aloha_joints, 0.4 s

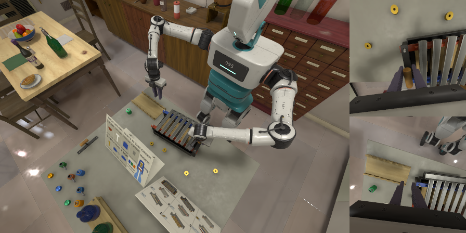R joints 112 59 -114 110 97 -79 34, 442 -284 203, 5 2 -100, -24 97 1, 27. L joints 94 28 -109 88 -74 77 70, 447 118 119, -20 -5 -98, 24 -97 0, 29. Torso joints 400. Base. Camera 755 276 986, -31 -40 -86, -73 68 -5
[1.638, 0.482, -1.899, 1.530, -1.287, 1.343, 1.215, 0.23, 1.957, 1.032, -1.995, 1.926, 1.698, -1.371, 0.601, 0.21, 0.400, 0.000, 0.000, 0.000]

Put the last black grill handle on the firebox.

[1.651, 0.485, -1.892, 1.536, -1.279, 1.355, 1.218, 0.26, 1.968, 1.033, -1.986, 1.925, 1.709, -1.387, 0.599, 0.21, 0.400, 0.000, 0.000, 0.000]
